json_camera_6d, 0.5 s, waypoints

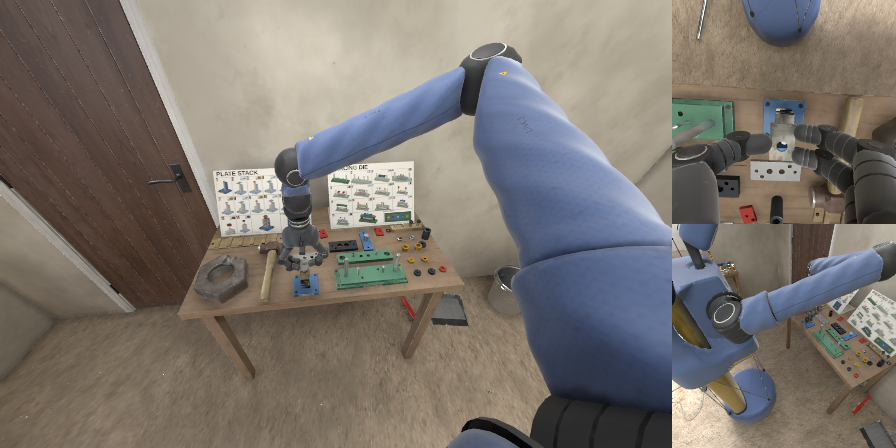R -109 140 756, -2 79 62, -99 6 -10, 23, tips 0 -25 159, 15 20 160, -15 20 161. Base. Head -14 38. Camera 1499, 0 -78 -62
{"arm": {"position": [-0.109, 0.140, 0.756], "rotation": [0.118, 0.613, -0.781, -0.993, 0.058, -0.104], "gripper": 0.023, "thumb": [0.000, -0.025, 0.159], "index": [0.015, 0.020, 0.160], "middle": [-0.015, 0.020, 0.161]}, "base": [0.000, 0.000, 0.000], "head": [-0.243, 0.663]}

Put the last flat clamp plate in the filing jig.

{"arm": {"position": [-0.111, 0.145, 0.760], "rotation": [0.117, 0.614, -0.781, -0.993, 0.058, -0.104], "gripper": 0.008, "thumb": [0.000, -0.022, 0.157], "index": [0.015, 0.017, 0.159], "middle": [-0.015, 0.016, 0.159]}, "base": [0.000, 0.000, 0.000], "head": [-0.243, 0.664]}
